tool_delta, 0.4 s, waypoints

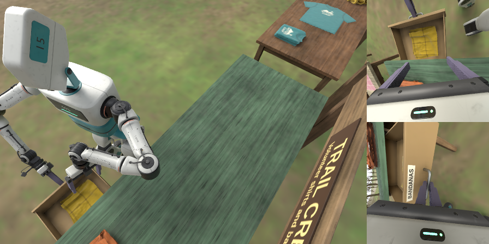R -733 1260 277, 59 65 -49, -50 76 41, 10. L -469 1003 238, -20 95 -24, 60 31 73, 126. Base. Camera 1965, 2 86 51, 100 -2 0

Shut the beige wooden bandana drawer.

R501393624501500501491 L499500500500500500500 B500500500
